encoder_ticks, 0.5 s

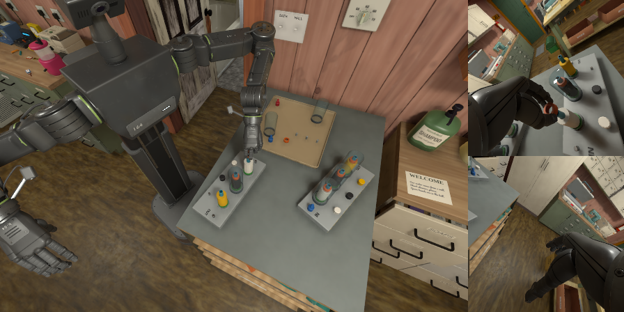R joints 109 113 -81 140 -92 79 -152, 323 -383 1174, 0 0 -100, 100 0 0, 81, tips 13 -10 103, 18 89 104, 3 90 105, -11 90 102, -24 88 86. L joints 87 69 -99 132 70 -46 18, 416 159 1028, 0 0 -100, -64 76 0, 18, tips 13 -22 105, 20 -52 105, 5 -53 106, -8 -36 47, -18 -35 43. Torso joints 800. Base. Camera 697 -198 1651, -41 41 -81, 75 67 -4
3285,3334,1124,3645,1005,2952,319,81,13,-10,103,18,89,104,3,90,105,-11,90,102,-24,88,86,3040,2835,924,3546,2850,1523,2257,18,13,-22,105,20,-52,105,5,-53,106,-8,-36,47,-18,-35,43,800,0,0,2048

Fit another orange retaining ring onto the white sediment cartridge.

3285,3334,1125,3645,1005,2952,319,81,13,-10,103,18,89,104,3,90,105,-11,90,102,-24,88,86,3014,2828,913,3534,2818,1543,2263,3,14,-38,100,19,-45,103,5,-44,102,-8,-36,47,-18,-34,43,800,0,0,2048
